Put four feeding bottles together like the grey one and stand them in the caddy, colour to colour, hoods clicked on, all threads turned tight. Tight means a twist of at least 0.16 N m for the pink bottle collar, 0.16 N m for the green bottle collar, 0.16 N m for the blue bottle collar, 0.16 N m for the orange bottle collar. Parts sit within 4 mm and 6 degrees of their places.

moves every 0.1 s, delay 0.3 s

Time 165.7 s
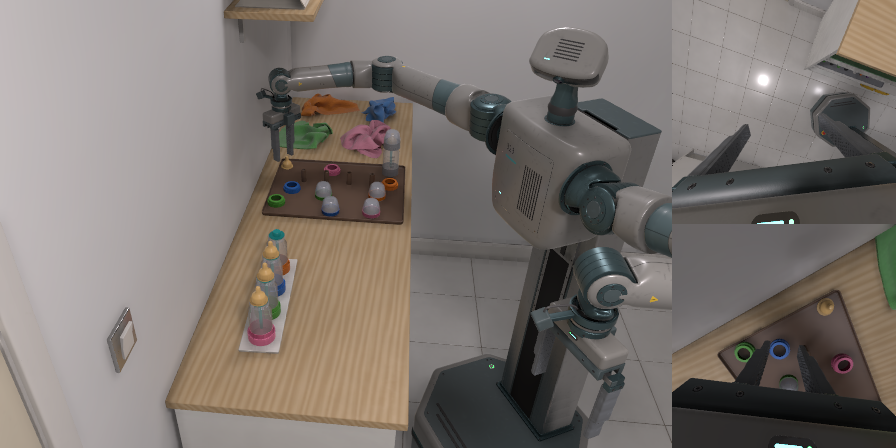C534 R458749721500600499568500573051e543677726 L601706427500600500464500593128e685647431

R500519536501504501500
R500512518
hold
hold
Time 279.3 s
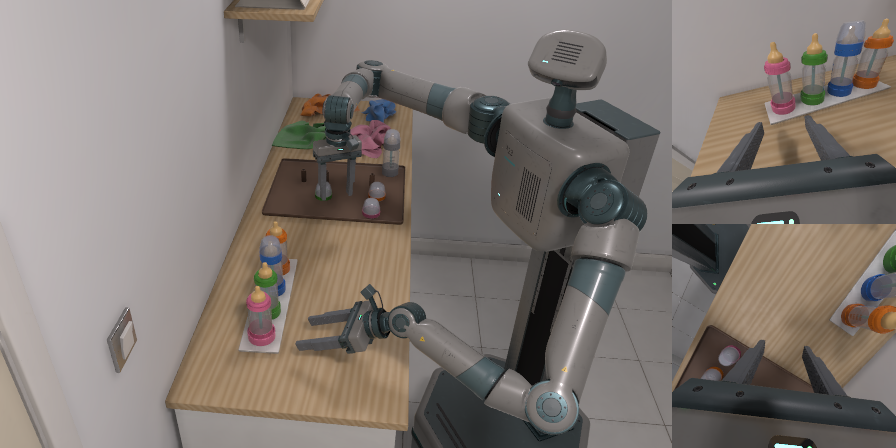C534 R505736638499600499406499465070e531676715 L485763523413542526529500596077e614748459

R547521559
R540532552
R531541542
R521541527
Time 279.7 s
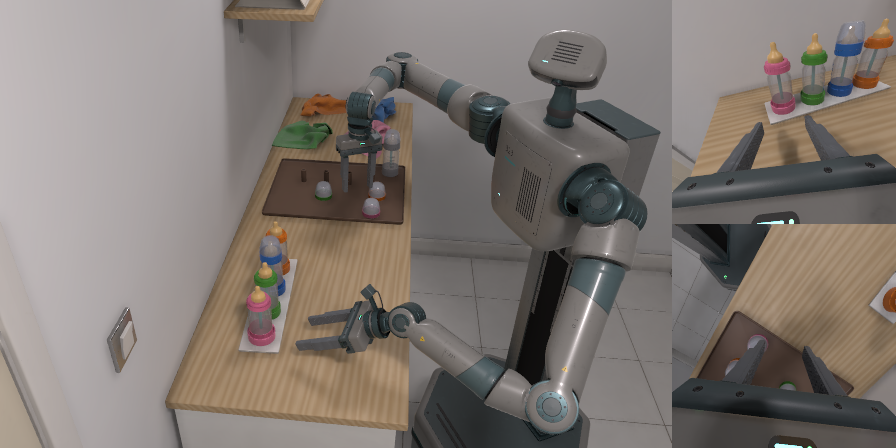C534 R521742659499600499406499465070e555676734 L485763523413542526529500596077e614748459

R512533513
R506520504
hold
hold
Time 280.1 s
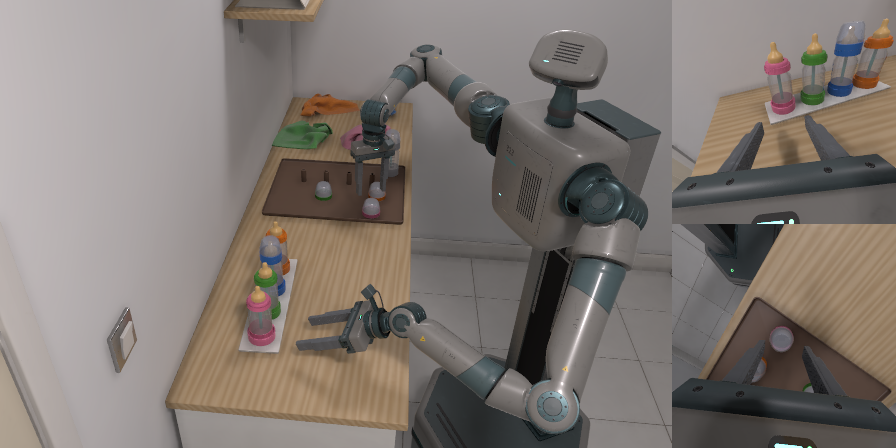C534 R531756673500600500406500465070e576673743 L485763523413542526529500596077e614748459

hold
hold
hold
hold
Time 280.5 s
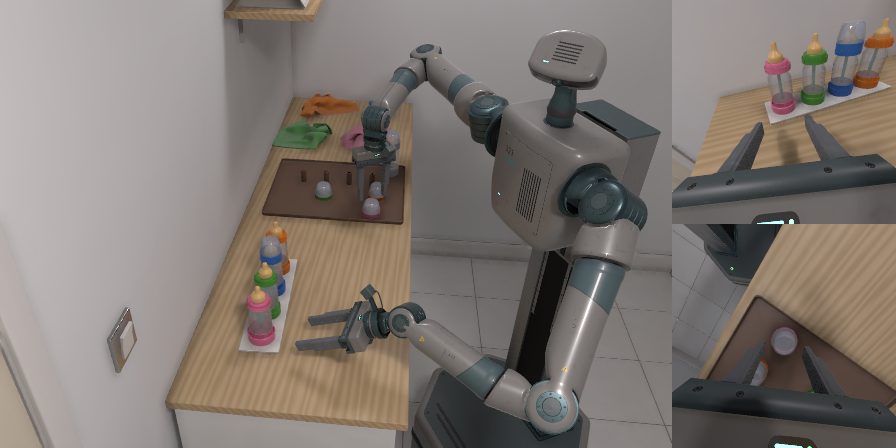C534 R532759674500600500406500465070e577673743 L485763523413543526529500596077e613748459

R501499498
hold
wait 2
R501508499
R501517499
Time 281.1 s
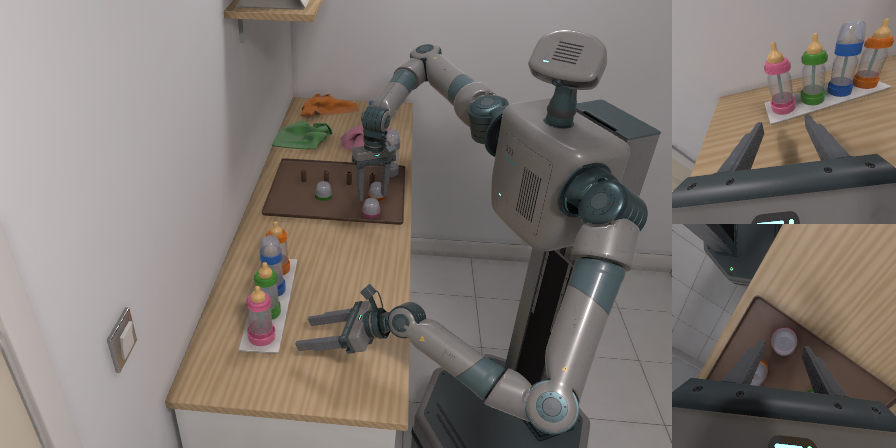C534 R532759673500600500406500465070e577673743 L485763523413543526529500596077e613748459

R501523499
R501522500
R501515500
hold
hold
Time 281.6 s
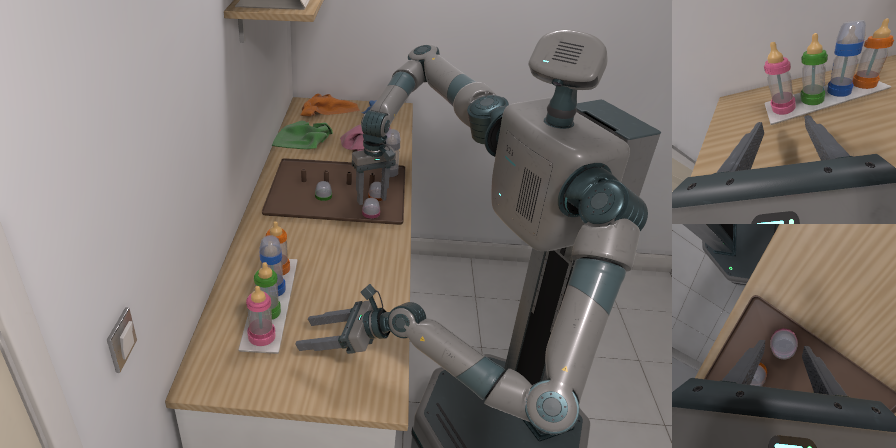C534 R532764673500600500406500465070e575674743 L485763523413543526529500596077e614748459

R501499499501500500480
hold
hold
hold
